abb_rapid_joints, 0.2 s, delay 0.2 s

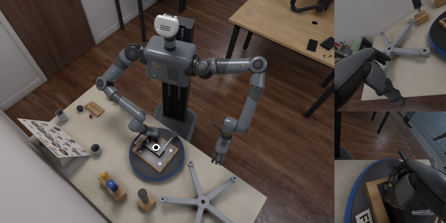R joints 35 43 -64 113 77 -60 -50, 383 -3 80, 0 0 -100, -36 93 0, 1, tips 17 34 107, 25 57 109, 6 44 73, -13 40 65. L joints 63 118 -101 115 -93 14 -166, 420 427 201, -1 0 -100, -100 0 1, 96, tips 17 13 122, 29 -106 123, 6 -107 125, -18 -107 121. Torso joints 612. Base. Camera 1021 329 1516, -50 -18 -84, -33 94 -1
T_ROB_R: MoveAbsJ [34.8,43.2,-63.8,112.5,77.0,-60.2,-49.9], vmax, fine, tool0;
T_ROB_R: g_MoveTo 0.5;
T_ROB_R: Set_thumb [17.5,33.6,107.0];
T_ROB_R: Set_index [24.9,57.2,108.7];
T_ROB_R: Set_middle [5.6,44.0,73.0];
T_ROB_R: Set_ring [-13.1,40.1,64.7];
T_ROB_L: MoveAbsJ [62.7,118.4,-100.9,115.2,-92.6,14.2,-165.7], vmax, fine, tool0;
T_ROB_L: g_MoveTo 96.0;
T_ROB_L: Set_thumb [16.9,12.6,122.0];
T_ROB_L: Set_index [29.1,-106.0,123.5];
T_ROB_L: Set_middle [5.6,-106.9,124.6];
T_ROB_L: Set_ring [-18.0,-107.0,121.0];
Set_torso [612.0];
Set_base [0.0,0.0,0.0];

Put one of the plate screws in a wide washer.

T_ROB_R: MoveAbsJ [34.7,42.8,-64.0,112.0,76.8,-60.0,-50.1], vmax, fine, tool0;
T_ROB_R: g_MoveTo 0.0;
T_ROB_R: Set_thumb [17.6,35.0,107.2];
T_ROB_R: Set_index [24.9,56.2,108.8];
T_ROB_R: Set_middle [5.6,44.0,73.1];
T_ROB_R: Set_ring [-13.2,40.1,64.8];
